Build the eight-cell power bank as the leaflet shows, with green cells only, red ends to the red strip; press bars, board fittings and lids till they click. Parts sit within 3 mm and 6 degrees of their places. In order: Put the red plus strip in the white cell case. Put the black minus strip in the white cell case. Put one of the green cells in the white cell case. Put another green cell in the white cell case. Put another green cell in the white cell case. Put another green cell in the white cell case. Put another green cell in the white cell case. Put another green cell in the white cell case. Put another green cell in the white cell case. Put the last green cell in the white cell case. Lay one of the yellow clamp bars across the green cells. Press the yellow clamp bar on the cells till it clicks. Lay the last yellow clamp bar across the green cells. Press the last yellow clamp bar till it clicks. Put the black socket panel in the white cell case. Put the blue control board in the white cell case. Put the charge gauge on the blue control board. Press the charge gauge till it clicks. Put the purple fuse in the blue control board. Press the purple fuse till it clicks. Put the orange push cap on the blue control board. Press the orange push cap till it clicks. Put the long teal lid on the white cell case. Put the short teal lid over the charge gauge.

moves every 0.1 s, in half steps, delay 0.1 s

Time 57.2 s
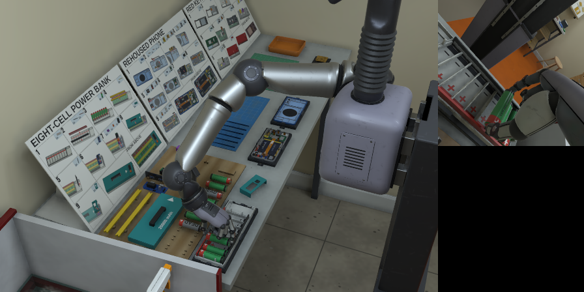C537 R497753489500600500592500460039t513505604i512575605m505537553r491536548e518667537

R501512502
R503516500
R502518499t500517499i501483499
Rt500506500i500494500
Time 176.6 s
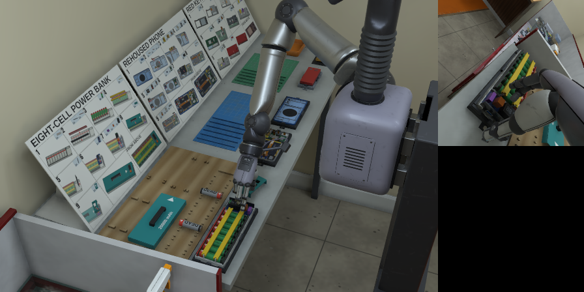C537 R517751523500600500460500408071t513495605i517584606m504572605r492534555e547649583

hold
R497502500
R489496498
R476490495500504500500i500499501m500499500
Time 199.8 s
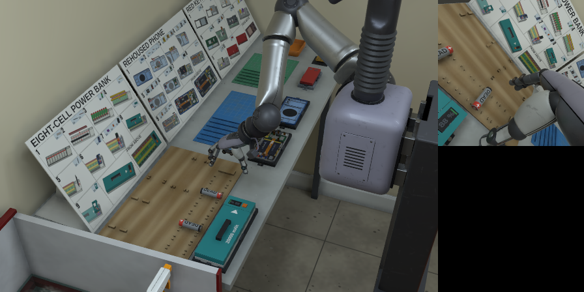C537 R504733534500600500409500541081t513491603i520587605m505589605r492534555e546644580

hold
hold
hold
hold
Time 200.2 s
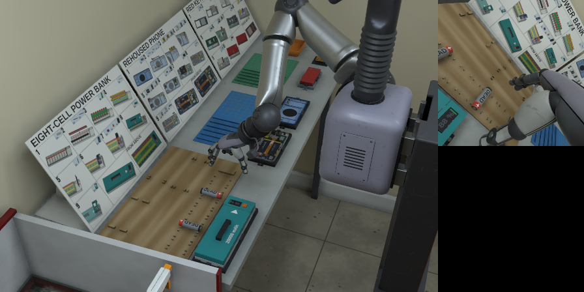C537 R504733534500600500409500541081t513491603i520587605m505589605r492534555e546644580

hold
hold
hold
hold
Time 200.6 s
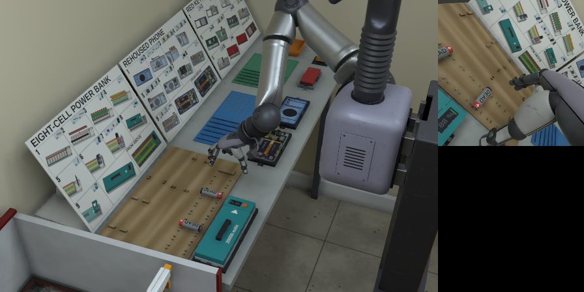C537 R504733534500600500409500541081t513491603i520587605m505589605r492534555e546644580

done
